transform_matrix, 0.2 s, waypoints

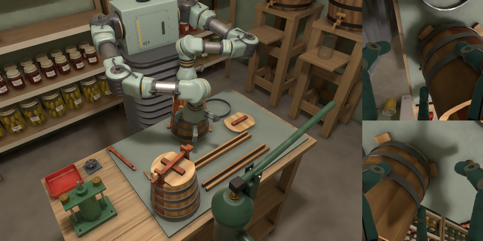R 525 -49 108, -28 8 -96, 9 -99 -11, 110, tips 0 -62 147, 54 31 147, -57 30 147. L 343 32 122, 11 -10 -99, 81 59 3, 110, tips 0 63 147, 54 -31 147, -57 -29 147. Base. Camera 1245 -475 856, -67 35 -65, 49 87 -4
right matrix: 0.954 0.093 -0.284 0.525 0.120 -0.990 0.078 -0.049 -0.274 -0.108 -0.956 0.108; gripper: 0.110; thumb: 0.000 -0.062 0.147; index: 0.054 0.031 0.147; middle: -0.057 0.030 0.147
left matrix: -0.581 0.806 0.111 0.343 0.800 0.591 -0.103 0.032 -0.149 0.029 -0.988 0.122; gripper: 0.110; thumb: 0.000 0.063 0.147; index: 0.054 -0.031 0.147; middle: -0.057 -0.029 0.147
base: 0.000 0.000 0.000

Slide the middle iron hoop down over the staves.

right matrix: 0.955 0.092 -0.283 0.536 0.118 -0.990 0.077 -0.056 -0.273 -0.107 -0.956 0.107; gripper: 0.109; index: 0.054 0.032 0.147; middle: -0.057 0.027 0.147
left matrix: -0.586 0.802 0.112 0.330 0.797 0.596 -0.101 0.035 -0.147 0.030 -0.989 0.121; index: 0.055 -0.031 0.147; middle: -0.058 -0.026 0.147
